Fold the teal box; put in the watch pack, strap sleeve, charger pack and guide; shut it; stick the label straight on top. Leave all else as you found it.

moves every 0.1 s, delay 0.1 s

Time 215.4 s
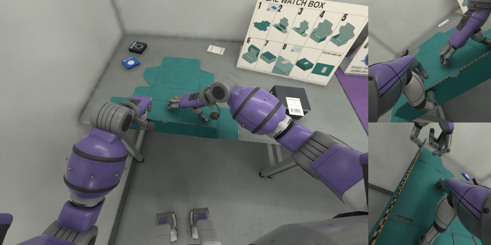C560 R508636340499600501407498536096t515463606i521629607m504631608r487631604e583586279 L470620329501600507487507401021t516478606i517427607m506456574r490460566e439603239 E494560

Rm502496503 L502504511495500500500t501498500
L502505514494500501500
Rm503495503 L502506514t501499500
L502506513
L501504509
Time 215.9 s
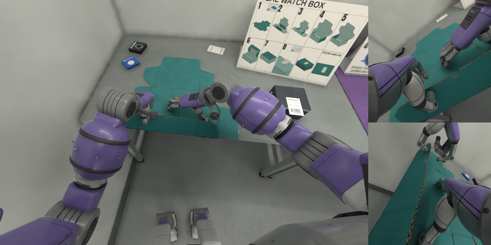C560 R508636340499600501407498536096t515463606i521629607m504631607r487631604e583586279 L471622335500600500487500401021t516478606i517427607m506456574r490460566e440602248 E494560

Rm502495504
Rt499501501 Lt501499500
Rm502494504
hold
Rm503494505
hold
Lt501499500
hold
Rm503493504 L500501496
L500500491
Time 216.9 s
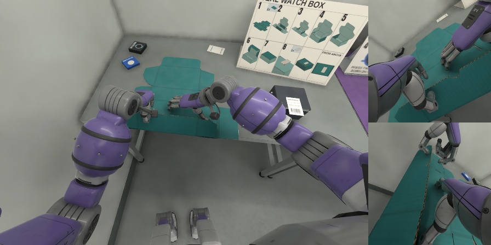C560 R508636340498600501407498536096t515463606i521629607m504631608r487631604e583586279 L471622335500600500487500401022t517479607i517427607m506456574r490460566e440602248 E494560

L500499489501499499500
L500499491503499499500
Rm502493505 L500499492504500500500
L499498493503500500500
L499499496502500500500
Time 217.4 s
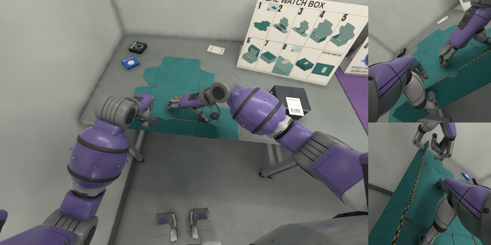C560 R508636340498600501407498536096t515463606i521629607m504631608r487631604e583586279 L471621331501600504488504401022t517479606i517427607m506456574r490460566e439603242 E494560

hold
hold
Rt499502502 L499500496502500499500
Rm502492505 L499500491505500499500t500498499
L498500488507500499500
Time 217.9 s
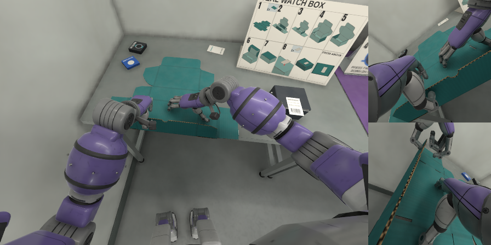C560 R508636339498600501407498536096t515463606i521629607m504631608r487631604e583586279 L471620329501600507488507401022t517479607i517427607m506456574r490460566e438603239 E494560

L499500488507501499500
L499500493
L499501498501500500500
hold
Rm503492504 Lt500499500
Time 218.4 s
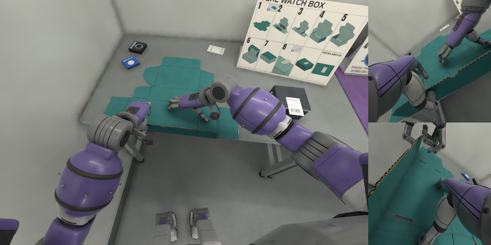C560 R508636340498600501407498536096t515463606i521629607m504631608r487631604e583586279 L470620324502599516487516402021t517478606i517427607m506456574r490460566e435603229 E494560

Lt499500500
Lt500501500
hold
hold
Rm503491505 L500500502
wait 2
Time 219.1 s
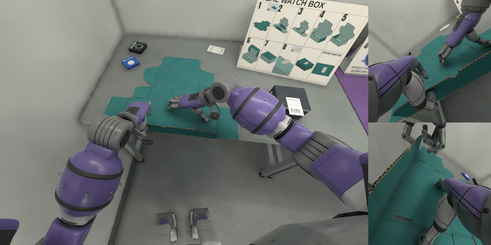C560 R508636340499600501407498536096t515463606i521629607m504631608r487631604e583586279 L470620324502599516487516402022t517479606i517427607m506456574r490460566e436603230 E494560

hold
Lt500499500
L500501501
Lt499499500
Rm502491506
hold
hold
hold
Rm502490505
hold
hold
hold
hold
hold
hold
Lt500499500
hold
hold
hold
Rm503490505
hold
hold
hold
Lt501499500
hold
hold
hold
hold
Rt499503502 Lt500499500
hold
hold
hold
Lt499499500
Rm502490506
hold
hold
hold
hold
hold
hold
hold
hold
Lt500499500
hold
hold
hold
Rm503490505
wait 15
Lt501499500
Rt500503503
hold
Lt500499500
hold
hold
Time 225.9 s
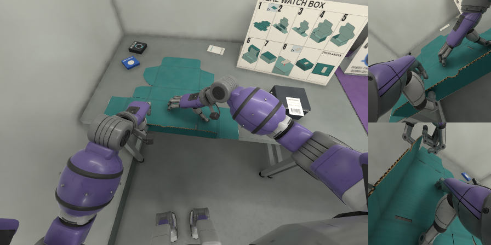C560 R508636340498600501407498536096t515463606i521629607m504630608r487631604e583586279 L470620324502599516487516402022t517479606i517427607m506456574r490460566e436603230 E494560

Rm503489506
hold
hold
hold
hold
hold
hold
Lt499499499
Rt499503503
hold
hold
hold
hold
Lt500500501
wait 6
Rm502489505 Lt500500499
hold
hold
Rm502489506 Lt500499500
hold
hold
hold
hold
Rt498503502
hold
hold
hold
hold
Rt499504503
hold
hold
Rt500504503
hold
hold
Lt501500500
hold
hold
hold
hold
Lt500499500
Rm503489507
hold
Rt500503503
Lt500499500
Rm503489506
hold
Rm503489505
Lt499499500
hold
hold
hold
hold
Rm502489505
hold
hold
hold
Lt501499499
Rt499504503
hold
hold
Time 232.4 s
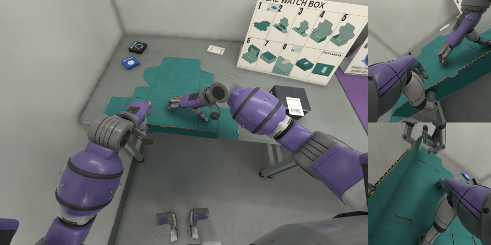C560 R508636340498600501407498536096t515463606i521629607m504630608r487631604e583586279 L470620324502599516487516402022t517479606i517427607m506456574r490460566e436603230 E494560

hold
hold
Lt499500500
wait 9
Lt500500501
hold
hold
hold
Lt501500500
hold
Rt500504503
Lt500499499
hold
hold
hold
hold
hold
hold
hold
hold
Rm503490505
hold
hold
Rm503490506
hold
hold
hold
hold
Lt500499499
hold
hold
Lt500499500
hold
Rm502489505
hold
hold
L499501496502500500500
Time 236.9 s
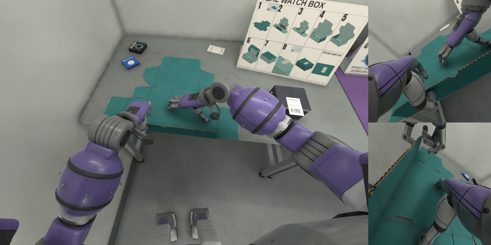C560 R508636340498600501407498536096t515463605i521629607m504630608r487631604e583586279 L470621324502599516487516402022t517479606i517427607m506456574r490460566e436603230 E494560

L499502491505499500500
L498503489506499500500
Rt500503503m502490506 L498504489506500500500
L499503493
Lt499500500
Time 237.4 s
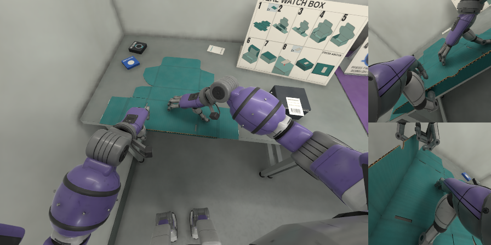C560 R508636340498600501407498536096t515463606i521629607m504630608r487631604e583586279 L470622320502597525488525404021t517478606i517427607m506456574r490460566e434601219 E494560

Lt499501500
hold
hold
R501499501
R502498502497499496500t499503503
R503500507497496497500
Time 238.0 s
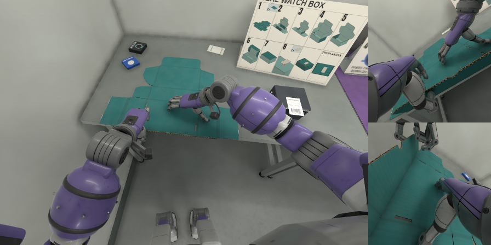C560 R508635340499600501407499535096t515464607i521629607m505629610r487631604e582586280 L470622320502597524488524404022t516479606i517427607m506456574r490460566e434601219 E494560

R504503511498493498500t500499499m500494502
R504503515499492498500t500498498m499496502
R504503517499492498500m498498501 Lt500499500
R503506513499495498500m498500501
R501509507499497498500t500499499m497501500
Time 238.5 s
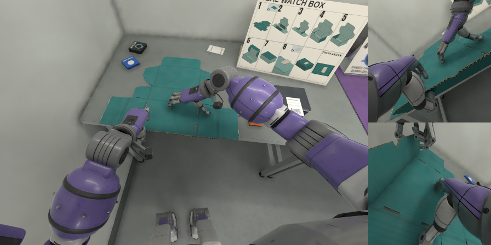C560 R509635346500600499403501523096t515464607i522629607m508625611r487631604e578582287 L470622320502597524488525404022t516479606i517427607m506456574r490460566e434601219 E494560

R501509503m496501500
Rm496502500
Rm495502501
Rm495502501
R501506500m494501501
